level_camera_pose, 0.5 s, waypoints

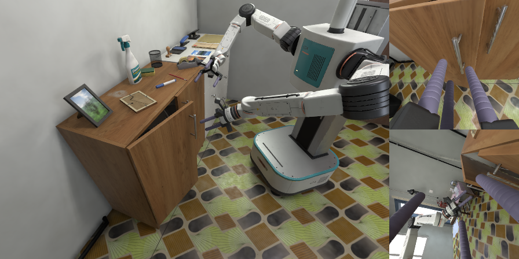R 39 476 989, -37 7 -93, -84 40 36, 116. L 26 612 749, -84 51 19, 22 1 98, 45. Camera 1328, -3 65 76, 100 5 0
R510619497463507407416540536116 L507653437416551519522501598045

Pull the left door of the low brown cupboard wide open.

L490664443419555519523500597045
